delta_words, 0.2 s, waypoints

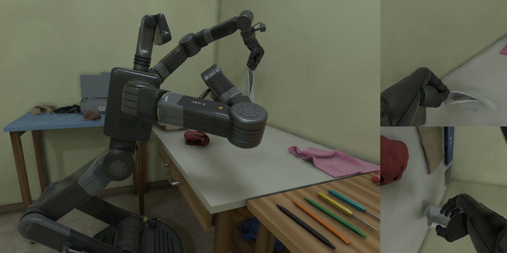R 177 159 969, 73 62 31, -39 0 92, 30, tips 15 26 124, 21 70 125, 4 71 125, -12 73 122, -28 75 109. L 312 -14 1110, -12 99 9, -87 -7 -49, 0, tips 14 -45 123, 21 -49 125, 4 -48 125, -13 -47 122, -28 -49 110. Base. Camera 1139, 1 26 96, 100 -4 0

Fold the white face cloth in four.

R right 8 down 4 away 17 tipaway 1 cw 2 tipright 4 open 5t500496501i500502500m500501500r500501500l500500500 L right 0t506472485i497518491m501507496r500500500l500500500 B500500500
